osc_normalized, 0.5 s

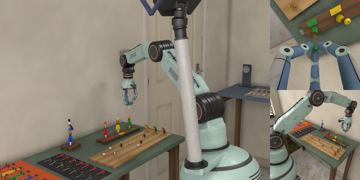R 580 -201 178, 0 1 -100, 84 54 0, 11, tips 0 -13 146, 12 7 146, -12 7 146. Base. Camera -676 1250 679, 62 -75 -22, -77 -63 -2

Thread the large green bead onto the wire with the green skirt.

[0.001, -0.002, -0.091, 0.000, 0.000, 0.000, 1.00, 0.000, 0.000, 0.000, 0.000, 0.000, 0.000, 0.000, 0.000, 0.000, 0.000, 0.000, 0.000]
